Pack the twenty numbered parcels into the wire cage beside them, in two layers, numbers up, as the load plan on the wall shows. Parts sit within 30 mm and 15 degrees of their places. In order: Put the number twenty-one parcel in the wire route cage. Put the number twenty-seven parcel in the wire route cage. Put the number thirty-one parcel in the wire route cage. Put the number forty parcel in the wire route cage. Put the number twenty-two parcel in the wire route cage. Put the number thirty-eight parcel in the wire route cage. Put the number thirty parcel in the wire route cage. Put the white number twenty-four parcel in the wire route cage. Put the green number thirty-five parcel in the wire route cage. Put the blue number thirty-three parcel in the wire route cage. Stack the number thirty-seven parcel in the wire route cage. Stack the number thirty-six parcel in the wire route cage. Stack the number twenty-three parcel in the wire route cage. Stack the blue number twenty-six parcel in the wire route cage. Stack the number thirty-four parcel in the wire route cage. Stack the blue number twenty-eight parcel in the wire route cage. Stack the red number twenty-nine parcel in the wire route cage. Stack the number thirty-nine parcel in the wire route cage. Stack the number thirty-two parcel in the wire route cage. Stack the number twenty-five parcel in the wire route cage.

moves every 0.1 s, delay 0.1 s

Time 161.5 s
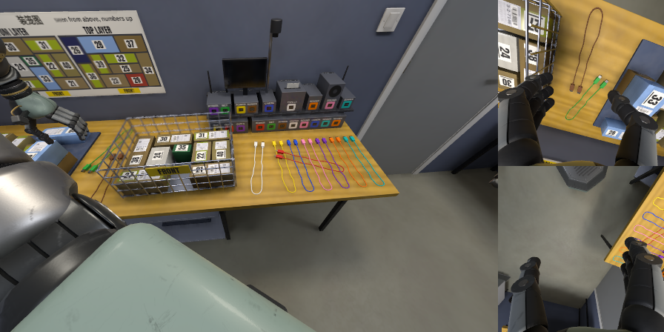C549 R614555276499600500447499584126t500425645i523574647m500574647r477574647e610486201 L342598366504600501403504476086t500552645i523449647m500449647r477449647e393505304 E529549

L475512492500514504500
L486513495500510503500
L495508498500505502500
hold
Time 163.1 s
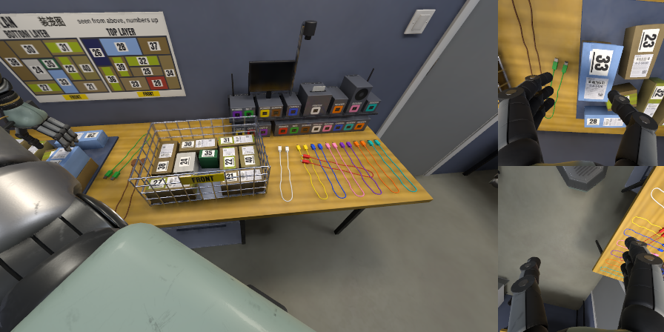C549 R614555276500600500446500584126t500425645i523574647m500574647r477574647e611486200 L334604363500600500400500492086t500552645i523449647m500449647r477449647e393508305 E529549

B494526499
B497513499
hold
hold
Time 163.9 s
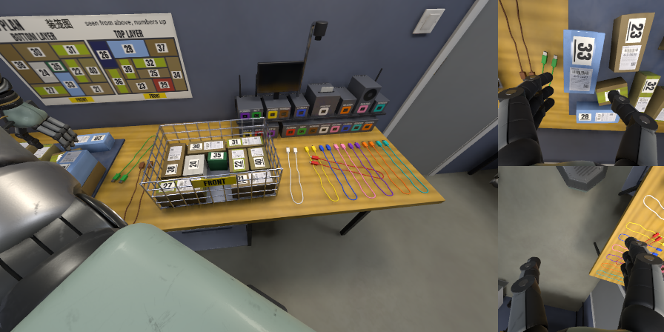C549 R614555276499600500446499584126t500425645i523574647m500574647r477574647e610486201 L334603364500600500400500492086t500552645i523449647m500449647r477449647e391509306 E529549

hold
hold
hold
L504510497
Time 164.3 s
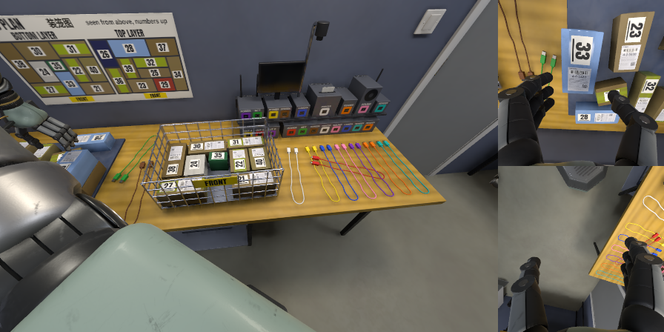C549 R614555276499600500447499584126t500425645i523574647m500574647r477574647e610486201 L334603364500600500400500492086t500552645i523449647m500449647r477449647e391508306 E529549

L505524496500501500500
L504531496
L502529498
L502524498
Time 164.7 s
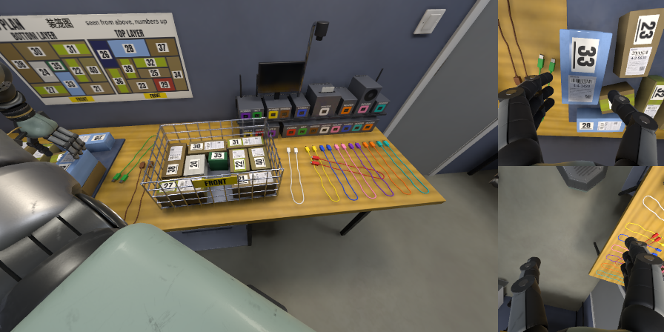C549 R614555276499600500447499584126t500425645i523574647m500574647r477574647e610486201 L336615363500600500400500493086t500552645i523449647m500449647r477449647e389513306 E529549

L501516499
L501508499
hold
L500499498
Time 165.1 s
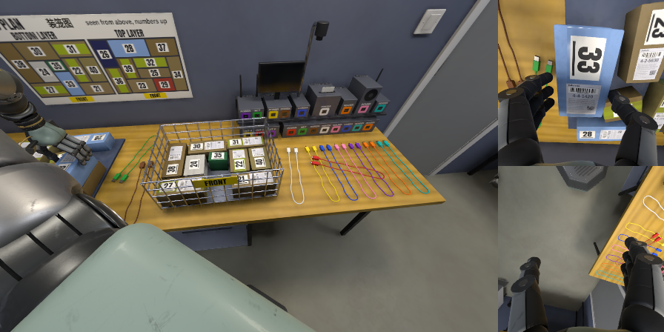C549 R614555276499600500447499585126t500425645i523574647m500574647r477574647e610486201 L336620363500600500400500493086t500552645i523449647m500449647r477449647e387515307 E529549

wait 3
Lt500494500i500504500m500504500r500503500
Lt500492500i500507500m500507500r500507500
Lt500493500i500510500m500510500r500510500
Lt500502500i500505500m500505500r500505500
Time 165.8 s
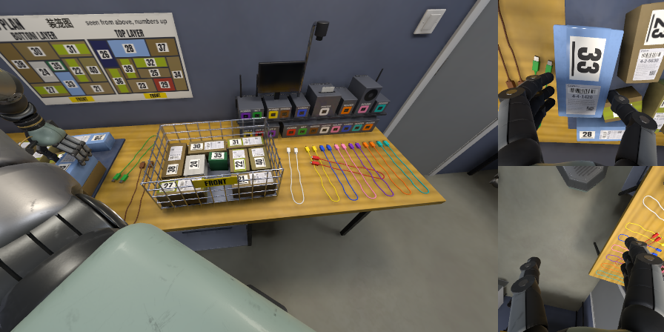C549 R614555276499600500447499584126t500425645i523574647m500574647r477574647e610486201 L336620363500600500400500493077t500548645i523453647m500453647r477453647e387515307 E529549

Lt500503500i500501500m500501500r500499500
Lt500496500i500501500m500501500r500501500
Lt500489500i500505500m500505500r500505500
Lt500485500i500507500m500507500r500507500
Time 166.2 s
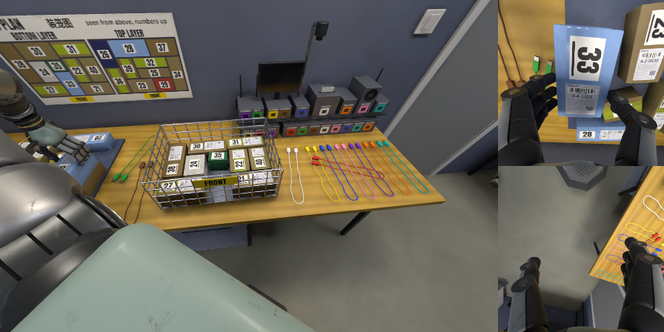C549 R614555276499600500447499585126t500425645i523574647m500574647r477574647e610486201 L336620363500600500400500493075t500548645i523455647m500455647r477455647e387515307 E529549

L501492498i500508500r500507500
L503479498t500485498i500510499m500510499r500509499
L511467499i500510499r500509499
L523460498
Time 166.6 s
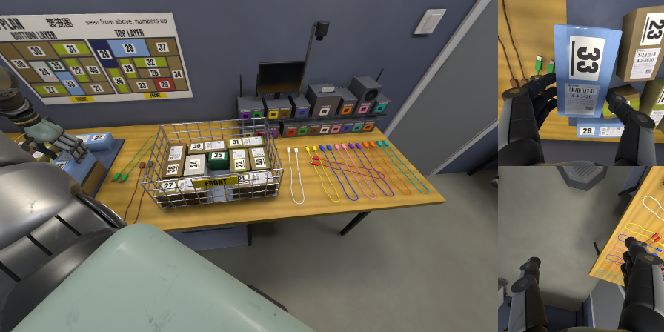C549 R614555276499600500447499584126t500425645i523574647m500574647r477574647e611486201 L338613363500600500400500493072t500547645i523457647m500457646r477457646e390510305 E529549

L534462497t500485499
L541467498
L546474498
L547479498500499500500
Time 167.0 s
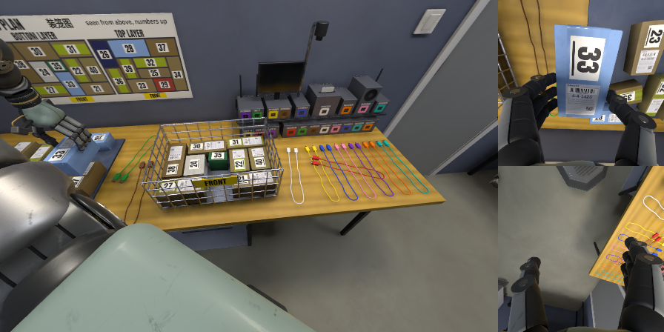C549 R614555276499600500447499585126t500425645i523574647m500574647r477574647e610486201 L355599362499600500400499493072t500547645i523457646m500457646r477457646e396496298 E529549

L549482498
L550485498e504488485
L551486498e494497484
L551488498499499499500e488504487
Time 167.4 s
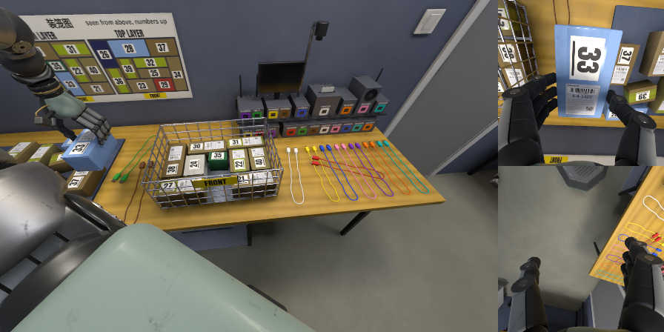C549 R614555276499600500447499585126t500425645i523574647m500574647r477574647e610486201 L376593362499600501400499492072t500547645i523457646m500457646r477457646e398490290 E529549

L552490498e485510491
L552492498e483514496
L552493498e488513502
L552494498500499499500e497506506
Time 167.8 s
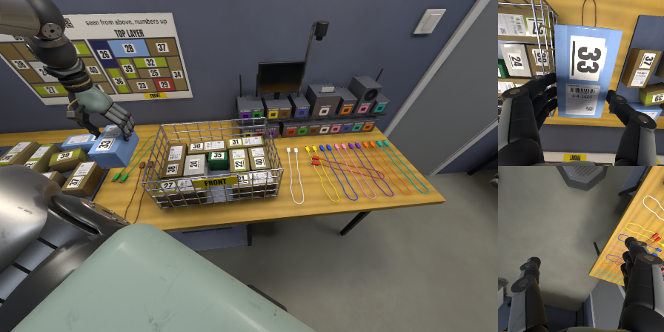C549 R614555276499600500447499584126t500425645i523574647m500574647r477574647e610486201 L399589361499600500400499491072t500547645i523457646m500457646r477457646e392495288 E529549

L552496498e505500509
L552497498
L552498497
L552499497
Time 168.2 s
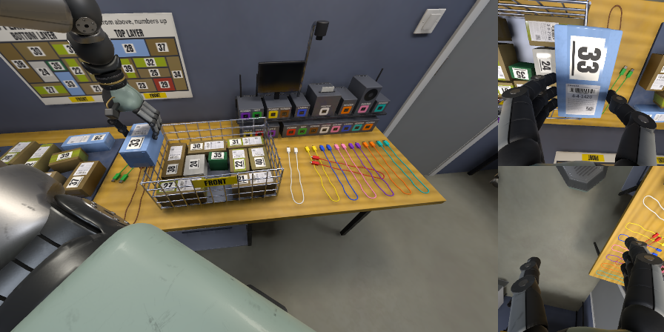C549 R614555276499600500447499585126t500425645i523574647m500574647r477574647e610486201 L422588361499600500400500490072t500547645i523457646m500457646r477457646e394494292 E529549

L553499498500499500500
L552499498
L552499498
L552499498e518501525
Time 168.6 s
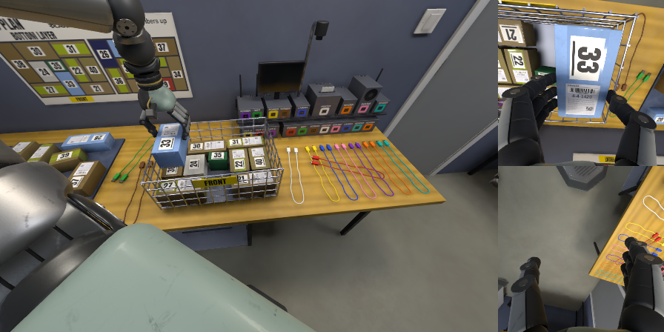C549 R614555276499600500447499585126t500425645i523574647m500574647r477574647e610486201 L445588360499600500401499489072t500547645i523457646m500457646r477457646e402493301 E529549

L550498498500499499500e520502525
L546499498e520503523
L539499498e518504521
L530498498
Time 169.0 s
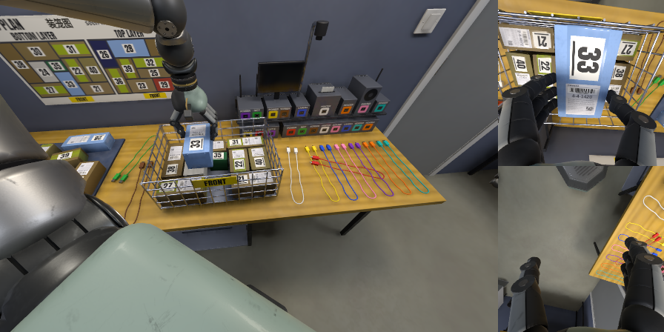C549 R613555276499600500447499585126t500425645i523574647m500574647r477574647e609486201 L465589360499600500401499488072t500547645i523457646m500457646r477457646e411494311 E529549

L518498498
L507499498
hold
hold
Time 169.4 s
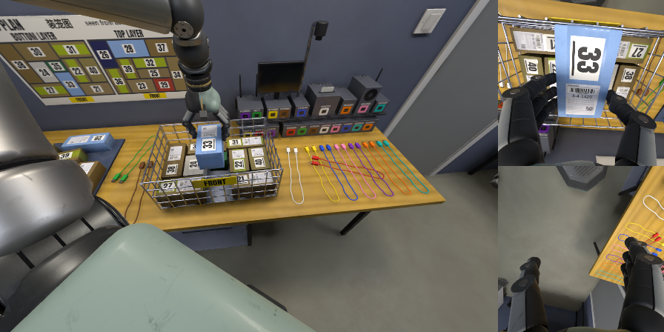C549 R613555276499600500447499584126t500425645i523574647m500574647r477574647e610486201 L470589359499600500401499488072t500547645i523457646m500457646r477457646e414494313 E529549

hold
hold
hold
L499498500
hold
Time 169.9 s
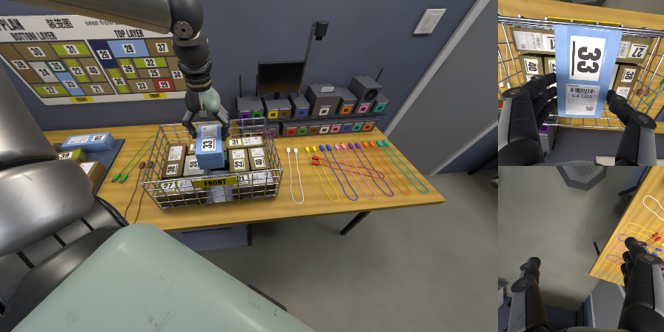C549 R613555276499600500447499584126t500425645i523574647m500574647r477574647e610486201 L470589360500600500401500488072t500547645i523457646m500457646r477457646e413494313 E529549

L499499499
hold
hold
L501511497498499500500
L501525496497499501500
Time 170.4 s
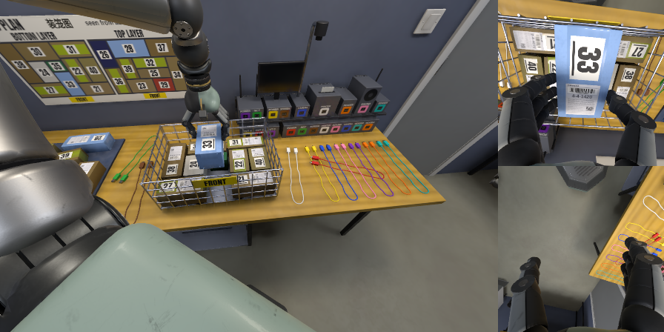C549 R613555276499600500447499584126t500425645i523574647m500574647r477574647e610486201 L470589360500600500401500488072t500547645i523457646m500457646r477457646e414494314 E529549

L500537497497499501500
L501543498
L500545497499500500500
L500541497
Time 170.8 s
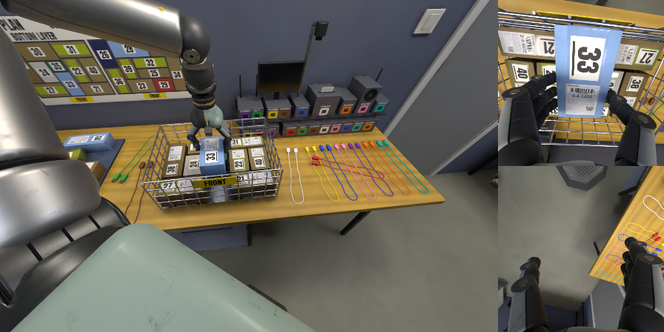C549 R613555276499600500447499584126t500425645i523574647m500574647r477574647e610486201 L470607359498600496401498487072t500547645i523457646m500457646r477457646e416501322 E529549

L500536498
L500531499
L500526499
L500521499
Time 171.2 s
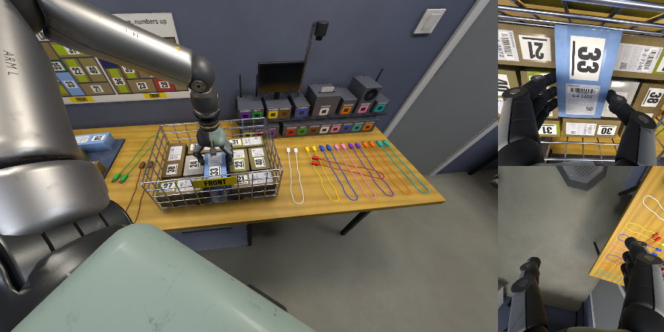C549 R613555276499600500447499584126t500425645i523574647m500574647r477574647e610486200 L470623358498600496401498487072t500547645i523457646m500457646r477457646e419508328 E529549

L500515499
L500510498
L500504499
hold
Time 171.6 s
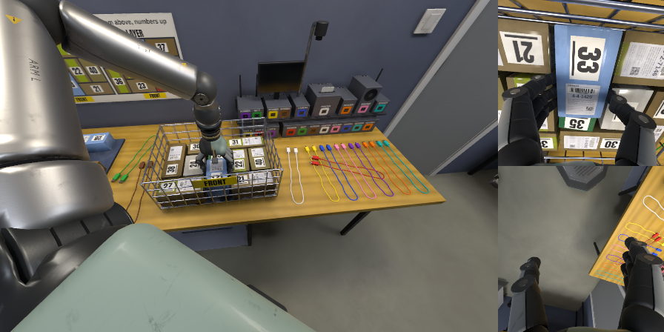C549 R613555276499600500447499584126t500425645i523574647m500574647r477574647e610486200 L470629358499600496401498487072t500547645i523457646m500457646r477457646e420511330 E529549

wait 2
L499499498t500492500i500504500m500504500r500504500
Lt500501500i500500501m500500501r500500501
L500499499i500499500m500499500r500499500
hold
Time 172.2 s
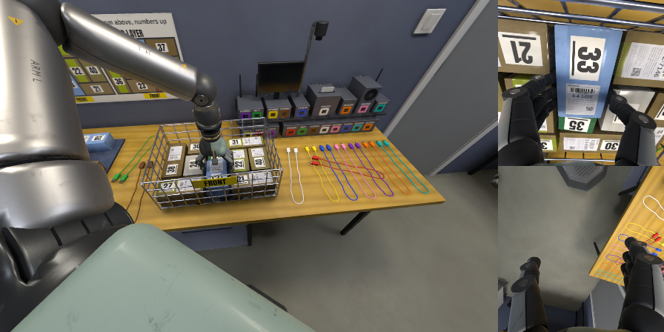C549 R613555276499600500447499584126t500425645i523574647m500574647r477574647e610486200 L470629358499600496401498487075t500549645i523456647m500456647r477456647e420511330 E529549

Lt500501500i500499500m500499500r500499500
Li500499500m500499500r500499500
Lt500503500i500496500m500496500r500496500
Li500497500m500497500r500496500
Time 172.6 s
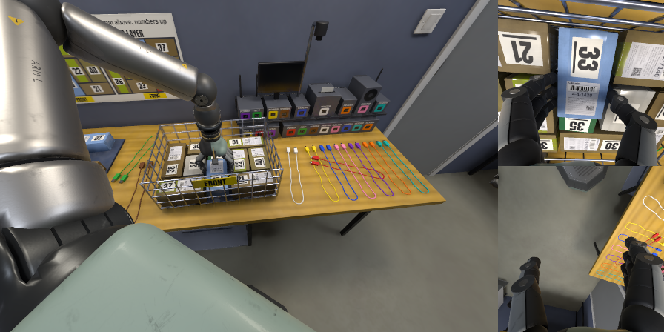C549 R613555276499600500447499585126t500425645i523574647m500574647r477574647e610486201 L470629358499600496401498487077t500550645i523455647m500455647r477455647e420511330 E529549

Lt500501500
hold
L499492499i500498500
L498480499
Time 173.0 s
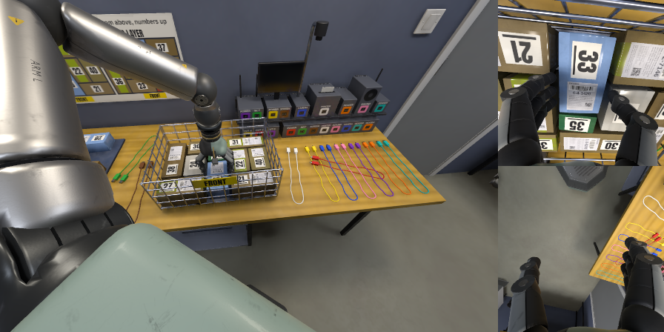C549 R613555276499600500447499584126t500425645i523574647m500574647r477574647e610486201 L470629358499600496401498487081t500551645i523453647m500453647r477452647e419510330 E529549

L492469499i500498500m500499500r500499500
L481462498
L470462498t500499500
L462467499
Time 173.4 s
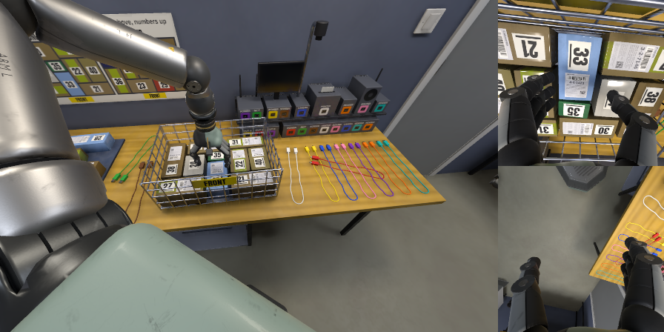C549 R613555276499600500447499585126t500425645i523574647m500574647r477574647e609486200 L464615358499600496401498487081t500551645i523451647m500452647r477451647e410505321 E529549

L456475499
L452480500501501501500
L451486500
L449490499
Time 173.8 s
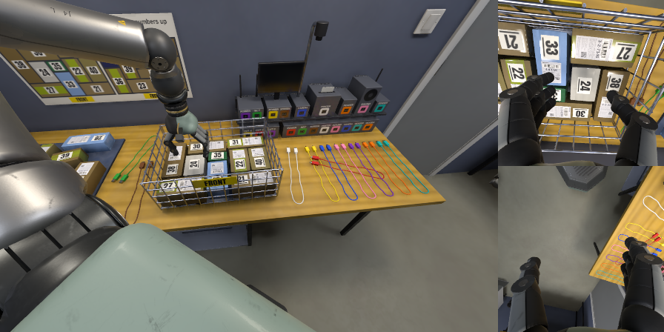C549 R614555276499600500447499584126t500425645i523574647m500574647r477574647e610486201 L445605359499600497401499488081t500551645i523451647m500452647r477451647e395506309 E529549

L448494498e482499475
L447497499e489491474
L448498499501500501500e492492477
L449498499e491496480
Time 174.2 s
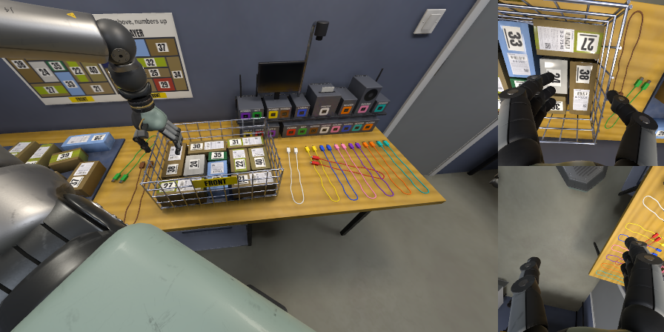C549 R614555276499600500447499584126t500425645i523574647m500574647r477574647e610486201 L423603359499600497401499488081t500551645i523451647m500452647r477451647e388505297 E529549

L448499499e492498483
L448499499500501500500e495498486
L449499499e496498488
L449499498e497498491
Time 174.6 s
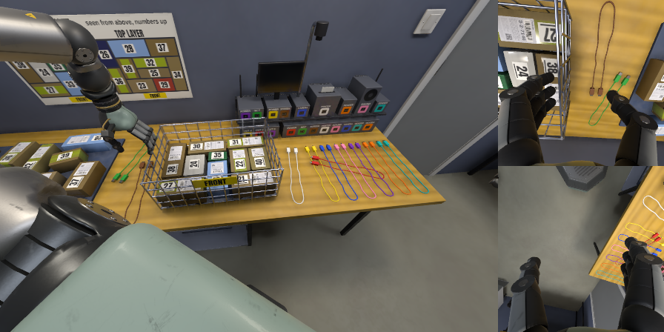C549 R614555276499600500447499584126t500425645i523574647m500574647r477574647e610486201 L400603359500600498401500489081t500551645i523451647m500452647r477451647e385504290 E529549

L450499498501500501500e498498494
L450499499
L449500499
L449502499501501500500
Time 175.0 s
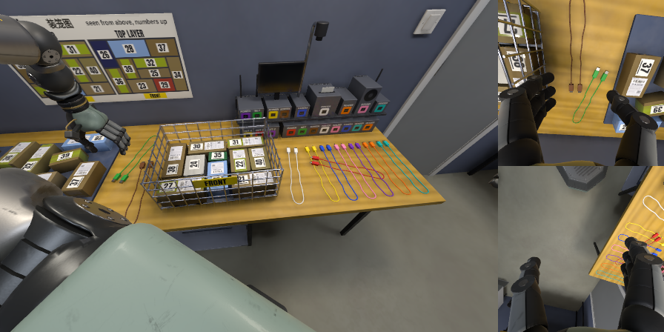C549 R614555276499600500447499585126t500425645i523574647m500574647r477574647e610486201 L377603359500600498401500489081t500551645i523451647m500452647r477451647e384504289 E529549

L450505499
L450508498
L452513498
L453517499501500501500
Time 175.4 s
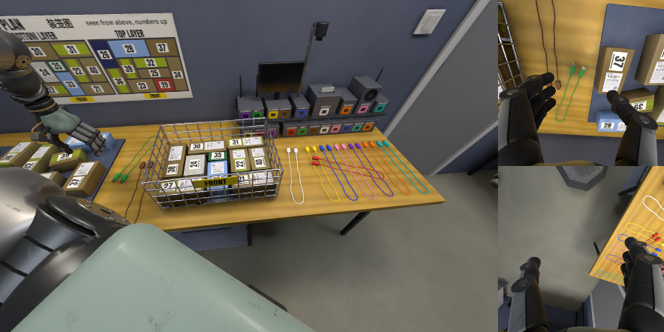C549 R614555276499600500447499584126t500425645i523574647m500574647r477574647e610486201 L355606359500600499400500490081t500551645i523451647m500452647r477451647e383509293 E529549

L457522499501501501500
L465526499
L475526499
L486523499
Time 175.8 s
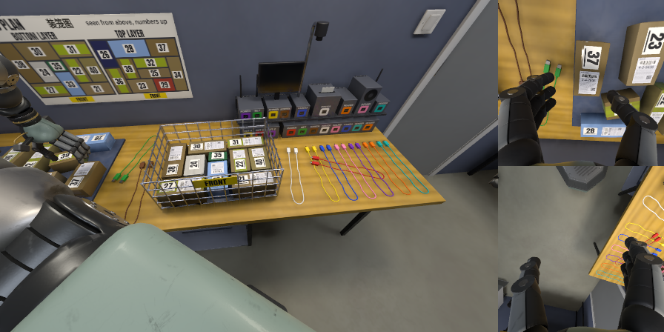C549 R614555276499600500447499584126t500425645i523574647m500574647r477574647e610486201 L338617359500600499400500491081t500551645i523451647m500452647r477451647e381520300 E529549

L495515498
L499506498
hold
hold
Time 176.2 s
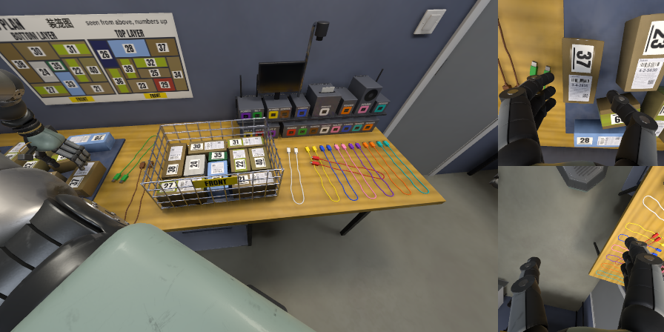C549 R614555276499600500447499585126t500425645i523574647m500574647r477574647e610486201 L335623359500600500400500491081t500551645i523451647m500452647r477451647e380523301 E529549

hold
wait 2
L501498498
hold
hold
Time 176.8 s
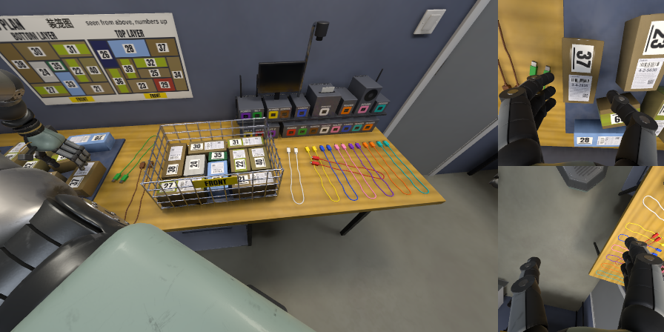C549 R614555276499600500447499584126t500425645i523574647m500574647r477574647e610486201 L335623359500600500400500491081t500551645i523451647m500452647r477451647e380522300 E529549

L501499499
hold
L501501498t500502500i500498500m500498500r500498500
L502511497m500497500r500497500
L503523496501501499500
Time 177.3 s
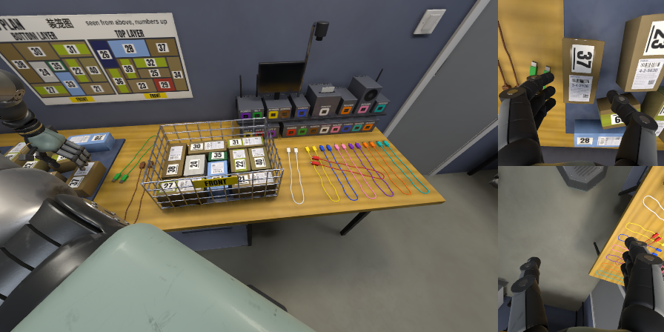C549 R614555276499600500447499585126t500425645i523574647m500574647r477574647e610486201 L336625359500600500400500491083t500551645i523450647m500451647r477450647e379524300 E529549

L503531496
L502531498t500501500
L501525498
L500518499
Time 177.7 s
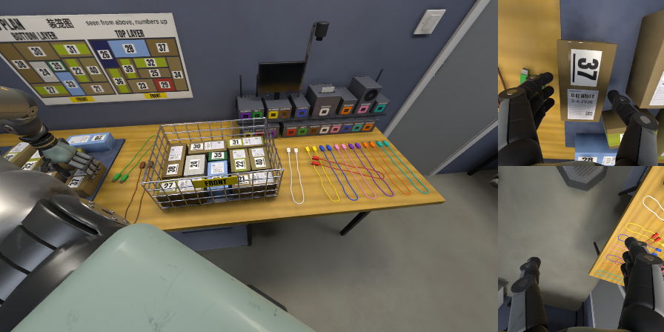C549 R614555276499600500447499584126t500425645i523574647m500574647r477574647e610486201 L337638358501600500400501492085t500552645i523450647m500449647r477449647e377531301 E529549

L500509499
hold
hold
Lt500498500i500501500m500501500r500502500
Lt500494500i500504500m500505500r500505500
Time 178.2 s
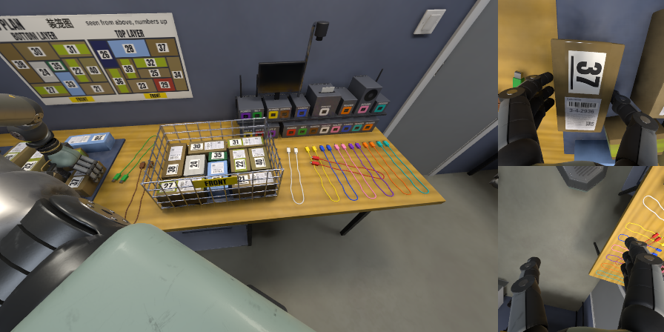C549 R614555276499600500447499585126t500425645i523574647m500574647r477574647e610486201 L336641358500600500400501492085t500552645i523450647m500449647r477449647e377533301 E529549

Lt500491500i500508500m500508500r500508500
Lt500498500i500499500m500499500r500501500
Lt500498500i500499500m500499500r500499500
Lt500493500i500501500m500501500r500501500
Lt500486500i500508500m500508500r500507500
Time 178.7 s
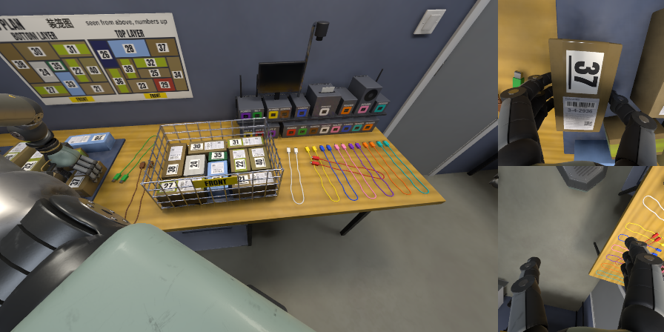C549 R614555276499600500447499584126t500425645i523574647m500574647r477574647e610486201 L336641358500600500400501492079t500548645i523452647m500452647r477453647e377533301 E529549

Lt500486499
L501496498t500486499i500509500m500509500r500509500
L501484499500501500500i500509499m500509499r500509499
L502470500500503500500t500486498i500509499m500509499r500510499
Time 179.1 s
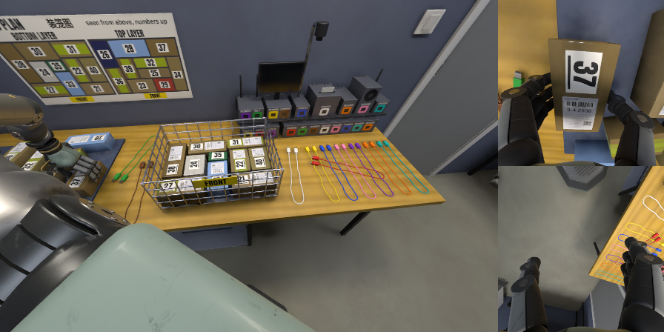C549 R614555276499600500447499585126t500425645i523574647m500574647r477574647e610486201 L337640358501600500400501492073t500545645i523454647m500454647r477455647e377531301 E529549

L508457501500508500500r500509499
L516450503500512500500r500508500
L523450506500515501500
L530454509500517500500
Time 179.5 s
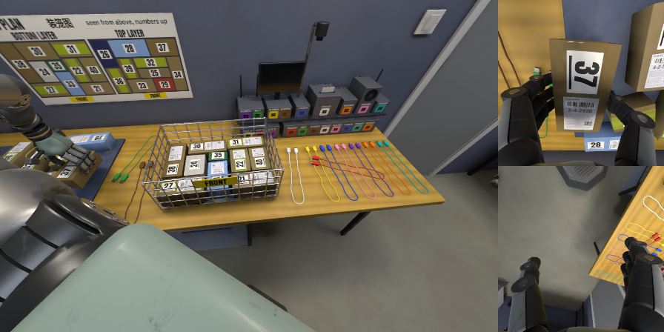C549 R614555276499600500447499585126t500425645i523574647m500574647r477574647e610486201 L341621360500600501400500506072t500545645i523455647m500456646r477456646e381517298 E529549

L535460511499517500500
L539464513500516500500
L542469515500516500500
L545472516500517500500
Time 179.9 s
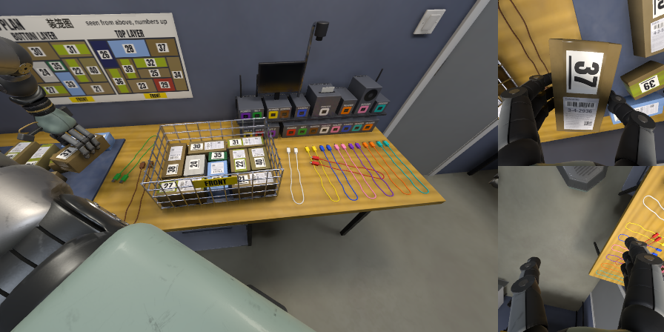C549 R614555276499600500447499585126t500425645i523574647m500574647r477574647e610486201 L357605366500600500405499531072t500545645i523455647m500455646r477456647e389505298 E529549

L547478516500517499500
L548483516500516499500
L547487516500516500500e521487511
L544491515500515500500
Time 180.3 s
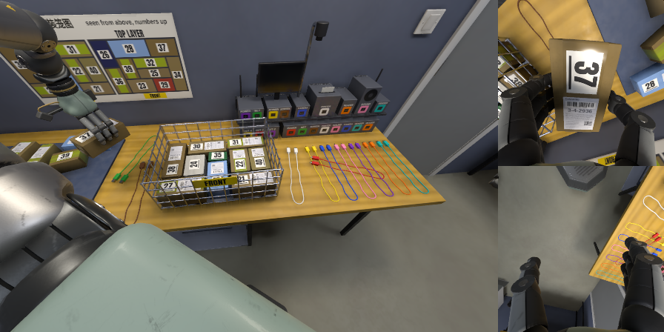C549 R614555276499600500447499585126t500425645i523574647m500574647r477574647e610486201 L377596374500600500416500554072t500545645i523455647m500455646r477456647e397498301 E529549

L538494512500512500500
L529496509500509499500
L515498504500505499500
hold
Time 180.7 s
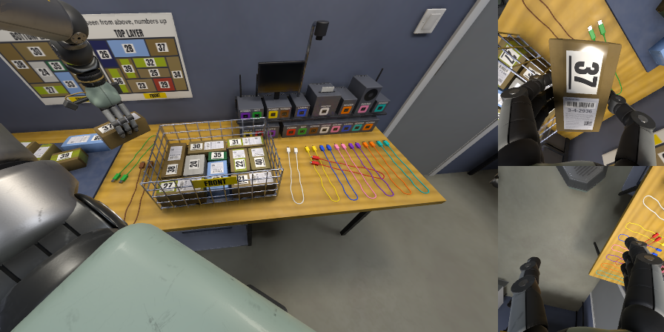C549 R614555276499600500447499584126t500425645i523574647m500574647r477574647e610486201 L392594379500600499426500568072t500545645i523455647m500455646r477456647e402496305 E529549

hold
hold
hold
B498500494
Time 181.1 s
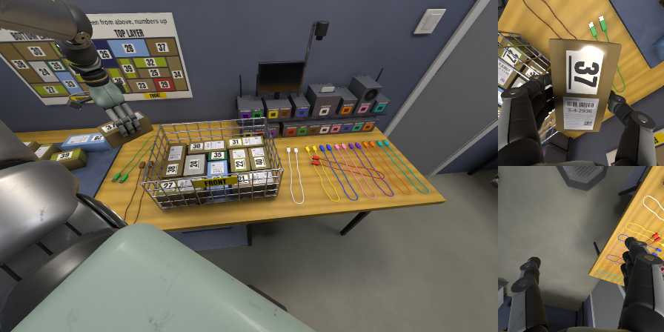C549 R614555276499600500447499584126t500425645i523574647m500574647r477574647e610486201 L392595379500600499427500568072t500545645i523455647m500455646r477456647e402496305 E529549

B495501483
B491501470
B488501459
B485502449
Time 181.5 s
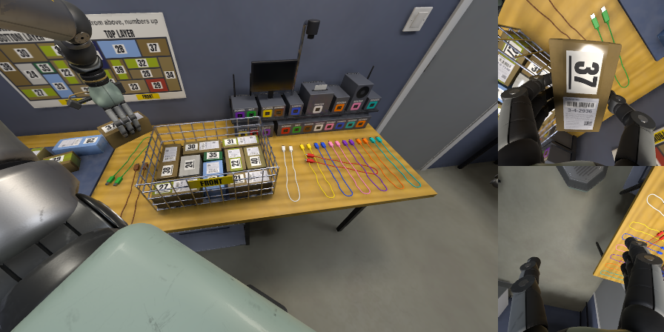C549 R614555276499600500447500585126t500425645i523574647m500574647r477574647e609486197 L392595378500600499427501568072t500545645i523455647m500455646r477456647e403496305 E529549

B483502441
B481502434
B480503429
B479504425
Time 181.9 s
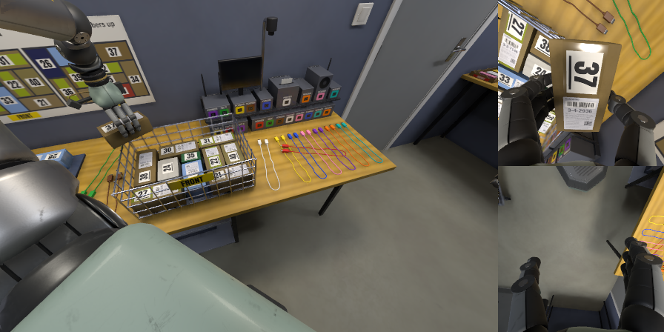C549 R614555276499600500447499585126t500425645i523574647m500574647r477574647e609486196 L392595379500600499427500568072t500545645i523455647m500455646r477456647e404496306 E529549

B479504423
B479503426
B480502429
B481502433
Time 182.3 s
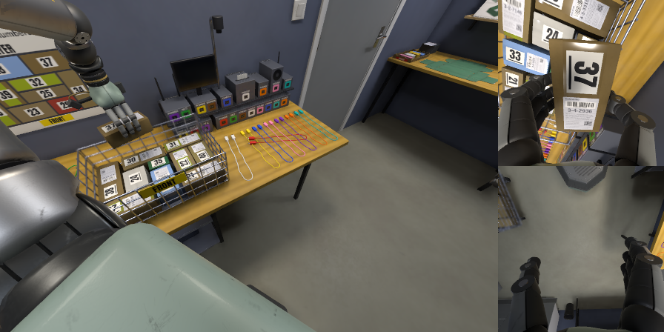C549 R614555276499600500447499584126t500425645i523574647m500574647r477574647e609486197 L392595379500600499427500568072t500545645i523455647m500455646r477456647e404496306 E529549

B483503440
B485502450
L499499499 B489501460
B492501470
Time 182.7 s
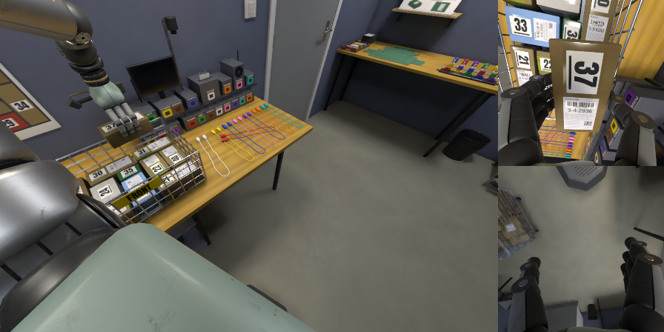C549 R614555276499600501447499584126t500425645i523574647m500574647r477574647e609486199 L392595379500600499426500568072t500545645i523455647m500455646r477456647e403496306 E529549

B495501483
hold
hold
L501510500 B500500500
